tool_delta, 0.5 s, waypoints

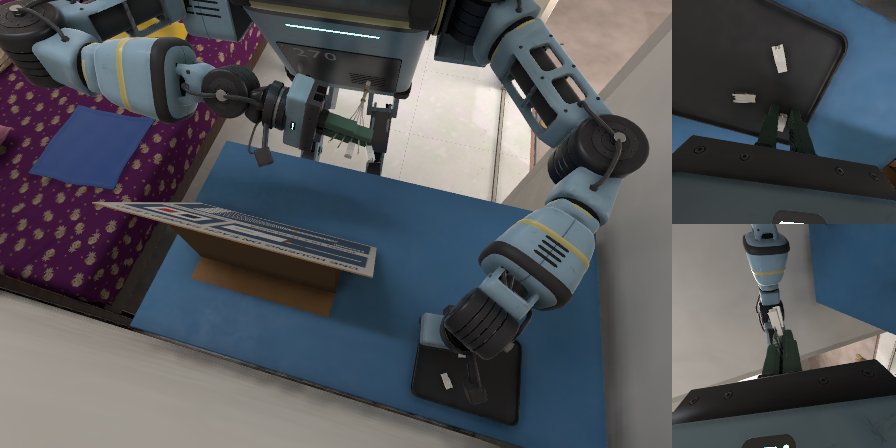R 43 419 351, 95 20 -25, -19 98 6, 1. L 194 681 79, 0 100 -1, -99 0 17, 15. Base. Camera 699, 0 90 43, 100 0 0

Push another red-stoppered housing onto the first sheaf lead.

R500500500500500500499 L499501477500500500485 B500500500
